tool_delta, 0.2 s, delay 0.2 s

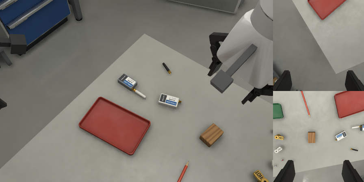R 186 420 292, -12 99 0, -68 -9 73, 77. L -289 419 286, 7 99 11, 36 8 -93, 86. Camera 1559, -1 84 54, 100 1 0

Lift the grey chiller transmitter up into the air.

R473522526485519514447 L560465538493510513474
